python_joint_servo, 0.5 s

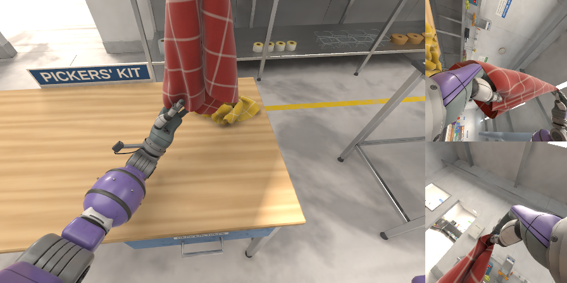R joints 140 46 -93 118 23 -49 84, 537 -25 1451, 83 32 -45, 38 26 89, 0, tips 16 42 125, 22 55 126, 6 48 123, -12 47 122. L joints 39 14 -32 60 -5 64 165, 507 38 1055, -16 -59 79, -96 26 0, 0, tips 15 -42 126, 22 -53 127, 5 -49 125, -13 -47 122. Torso joints 498. Base. Head -5 52. Camera 122 -6 1384, 61 -5 -79, -9 -100 0
right.servo_j([2.443, 0.794, -1.631, 2.064, 0.406, -0.847, 1.464])
right.gripper.move(0.000)
right.move_thumb(0.016, 0.042, 0.125)
right.move_index(0.022, 0.055, 0.126)
right.move_middle(0.006, 0.048, 0.123)
right.move_ring(-0.012, 0.047, 0.122)
left.servo_j([0.684, 0.240, -0.565, 1.045, -0.096, 1.111, 2.881])
left.gripper.move(0.000)
left.move_thumb(0.015, -0.042, 0.126)
left.move_index(0.022, -0.053, 0.127)
left.move_middle(0.005, -0.049, 0.125)
left.move_ring(-0.013, -0.047, 0.122)
torso.move(0.498)
base.move(0.000, 0.000, 0.000)
head.move(-0.086, 0.908)

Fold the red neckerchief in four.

right.servo_j([2.444, 0.821, -1.632, 2.067, 0.427, -0.821, 1.448])
right.move_thumb(0.021, 0.081, 0.102)
right.move_index(0.019, 0.029, 0.113)
right.move_middle(0.005, 0.040, 0.118)
left.servo_j([0.664, 0.280, -0.556, 1.110, -0.098, 1.053, 2.880])
left.move_thumb(0.021, -0.087, 0.100)
left.move_index(0.018, -0.024, 0.111)
left.move_middle(0.005, -0.037, 0.118)
head.move(-0.089, 0.906)
